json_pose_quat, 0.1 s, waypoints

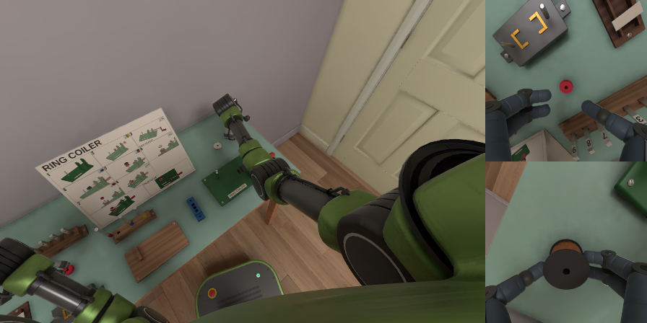R 739 -185 29, 0 0 -100, -87 50 0, 47, tips 0 -33 131, 12 29 131, -12 31 131. L 343 512 79, 0 0 -100, 35 94 0, 40, tips 0 29 129, 12 -28 130, -12 -28 131. Base. Camera 100 -21 792, 51 -17 -84, -32 -95 0
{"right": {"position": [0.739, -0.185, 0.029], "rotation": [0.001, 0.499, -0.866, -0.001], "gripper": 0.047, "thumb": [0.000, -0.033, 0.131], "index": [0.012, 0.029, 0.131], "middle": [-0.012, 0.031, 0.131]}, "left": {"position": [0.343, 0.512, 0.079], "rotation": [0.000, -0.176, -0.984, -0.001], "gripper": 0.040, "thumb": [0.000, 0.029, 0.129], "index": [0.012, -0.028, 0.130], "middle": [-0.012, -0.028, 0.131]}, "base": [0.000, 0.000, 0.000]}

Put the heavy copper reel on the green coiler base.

{"right": {"position": [0.738, -0.185, 0.030], "rotation": [0.001, 0.502, -0.865, -0.005], "gripper": 0.028, "thumb": [0.000, -0.019, 0.125], "index": [0.012, 0.022, 0.128], "middle": [-0.012, 0.023, 0.128]}, "left": {"position": [0.343, 0.511, 0.080], "rotation": [0.001, -0.176, -0.984, 0.002], "thumb": [0.000, 0.029, 0.130], "middle": [-0.012, -0.028, 0.130]}}
